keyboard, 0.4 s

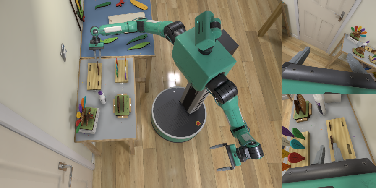R -324 1592 985, 4 71 -70, -100 1 -5, 25. L 428 1330 177, -88 45 -14, -25 -19 95, 110. Base. Camera 1734, 1 92 39, 100 -1 0

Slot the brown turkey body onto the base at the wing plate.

R> a7 f14 s4
